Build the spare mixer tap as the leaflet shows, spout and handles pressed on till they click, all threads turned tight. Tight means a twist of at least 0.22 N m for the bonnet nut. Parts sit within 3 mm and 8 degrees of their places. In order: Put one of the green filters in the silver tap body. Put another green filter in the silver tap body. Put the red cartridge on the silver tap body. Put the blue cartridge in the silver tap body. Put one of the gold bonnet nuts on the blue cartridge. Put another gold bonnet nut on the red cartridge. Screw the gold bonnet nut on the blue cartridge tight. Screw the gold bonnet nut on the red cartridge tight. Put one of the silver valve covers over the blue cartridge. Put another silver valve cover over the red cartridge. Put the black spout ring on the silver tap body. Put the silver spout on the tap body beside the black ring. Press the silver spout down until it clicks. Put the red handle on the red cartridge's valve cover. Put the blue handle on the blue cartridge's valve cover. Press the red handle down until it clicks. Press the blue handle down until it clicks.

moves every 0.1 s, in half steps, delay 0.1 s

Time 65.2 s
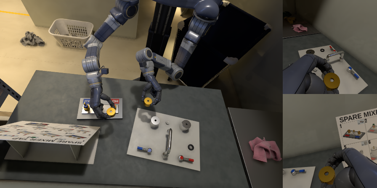C558 R478663322566568469457500410035t515520624i524570625m506571625r490543556l478542551e443660432 L525663339469569435410500543035t515480624i523431625m506429625r490458556l478459551e575676404

R406498541500490500500e478494536 L410500530498528502500
R406498543500490500500e479492532 L410504530500528502500
R404500541500492500500e481488528 L412510530500528500500
R406504541500492500500 L420526528500528500500
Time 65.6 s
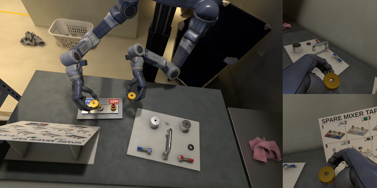C558 R456663331568568474464500407035t515520624i524570625m506571625r490543556l478542551e438659441 L503664345455568443421500561035t515480624i523431625m506429625r490457556l478458551e569674403

R408510541500490500500 L433536522500524502500
R414524540500490502500 L455540510500516502500
R425532536500492502500 L478536500
R457538522500494500500 L491522497
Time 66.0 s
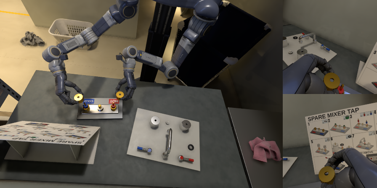C558 R436667340570568478470500405035t515520624i524570625m506571625r490543556l478542551e435657445 L490672349447568450431500572035t515480624i523431625m506429625r490457556l478458551e566673405

R489538508
R505524503
R505506503500500502500
hold
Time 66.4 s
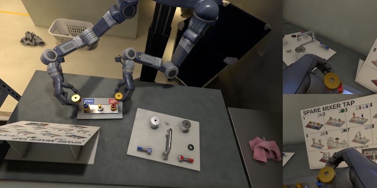C558 R432673342571568480472500404035t515520624i524570625m506571625r490543556l478542551e436658445 L489674349447568450431500572035t515480624i523431625m506429625r490457556l478458551e566673405

hold
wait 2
L504498501
R506496501e494494501 L507498503
hold
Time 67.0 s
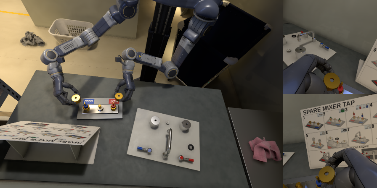C558 R432674342570568480472500404035t515520624i524570625m506571625r490543556l478542551e436658446 L489674349447568450431500572035t515480624i523431625m506429625r490457556l478458551e566673405

hold
L502498502
hold
R512498498 L497498496
R532500494 L488498488500500498500
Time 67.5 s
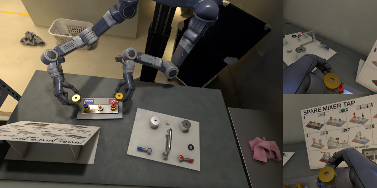C558 R432673342570568480472500404035t515520624i524570625m506571625r490543556l478542551e435657446 L489674349447568450431500572035t515480624i523431625m506429625r490457556l478458551e567674405

R543500490 L480500479t500482496m500509497
R543500490 L477500474
R532504494 L477500476
R516512499 L482498481
